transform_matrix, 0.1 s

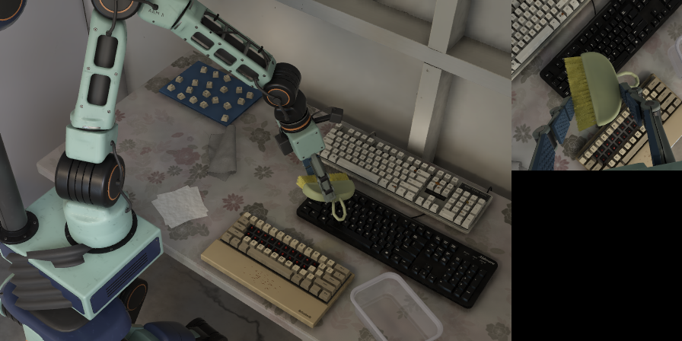R 396 -300 148, 19 -26 -95, -53 -84 12, 75. Base. Camera -599 -873 1332, 56 42 -71, 60 -80 0
matrix: 0.829 -0.525 0.192 0.396 -0.474 -0.842 -0.257 -0.300 0.297 0.122 -0.947 0.148; gripper: 0.075
base: 0.000 0.000 0.000

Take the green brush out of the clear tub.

matrix: 0.805 -0.547 0.230 0.425 -0.476 -0.827 -0.301 -0.251 0.355 0.133 -0.926 0.149; gripper: 0.070
